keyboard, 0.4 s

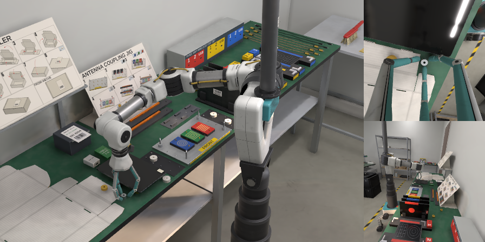R -231 1362 1550, 0 100 0, 59 0 -81, 27, tips 0 -20 199, 17 10 199, -17 10 199. Base. Camera 1368, 0 55 84, 100 0 0

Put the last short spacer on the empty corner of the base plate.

> x9 thumb 0 4 0 index -4 -2 0 middle 4 -3 0
